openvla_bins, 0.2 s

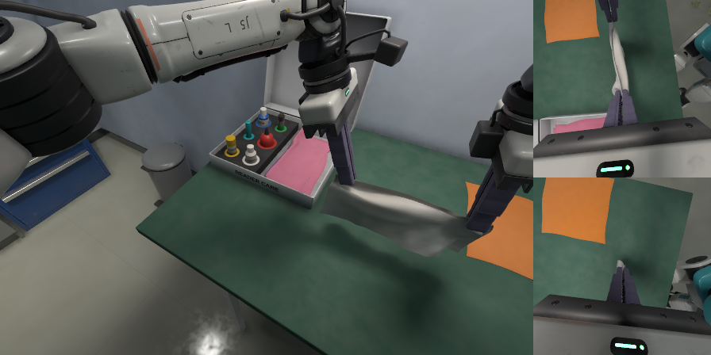R 322 65 358, 19 75 63, -47 63 -61, 3. L 145 -4 423, 34 77 53, -47 63 -62, 4. Base. Head -5 46. Camera 482, 0 -70 -72

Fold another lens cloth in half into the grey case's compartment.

128 124 131 128 124 122 7 127 126 128 128 125 124 9 128 128 128 128 128
